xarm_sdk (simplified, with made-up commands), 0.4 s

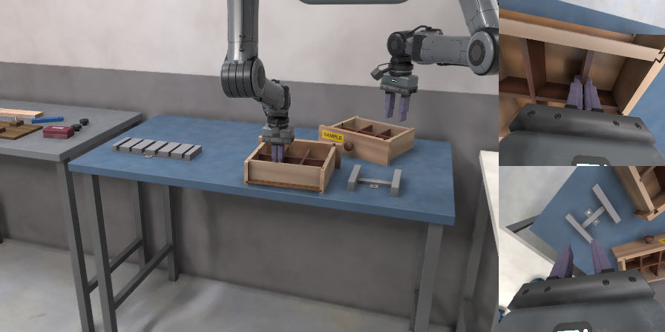R 157 -195 236, 1 0 -100, 79 61 1, 36. L 260 142 52, 1 -1 -100, 33 94 -1, 7. Base. Camera -1285 262 654, 93 -2 -37, -2 -100 -1
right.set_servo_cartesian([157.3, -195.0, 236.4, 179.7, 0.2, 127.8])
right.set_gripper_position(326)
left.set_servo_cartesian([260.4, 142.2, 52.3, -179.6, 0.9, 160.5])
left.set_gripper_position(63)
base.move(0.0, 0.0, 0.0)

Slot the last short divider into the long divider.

right.set_servo_cartesian([156.4, -195.1, 236.7, 179.7, 0.2, 127.8])
left.set_servo_cartesian([257.2, 145.4, 50.4, -179.8, 0.5, 160.8])
left.set_gripper_position(0)
